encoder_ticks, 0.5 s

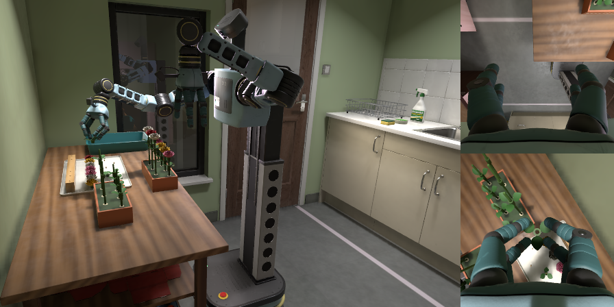R joints 59 16 -31 65 59 -85 54, 651 -97 258, 28 50 -82, 87 -49 0, 20, tips 19 -18 131, 19 18 131, -19 18 131, -19 -18 131. L joints 126 79 -99 94 -81 116 -73, 406 451 417, 0 0 -100, 0 -100 0, 112, tips 19 66 131, 19 -66 131, -19 -66 131, -19 66 131. Torso joints 750. Base. Camera 662 1279 578, -40 -87 -29, -91 41 3
2721,2228,1694,2788,2719,1080,2662,20,19,-18,131,19,18,131,-19,18,131,-19,-18,131,3487,2951,922,3123,1128,3370,1213,112,19,66,131,19,-66,131,-19,-66,131,-19,66,131,750,0,0,2048

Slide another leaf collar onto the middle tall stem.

2804,2044,1629,2680,2643,1123,2766,20,19,-18,131,19,19,131,-19,16,130,-19,-17,130,3487,2951,922,3123,1129,3370,1215,112,19,66,131,19,-66,131,-19,-66,131,-19,66,131,750,0,0,2048
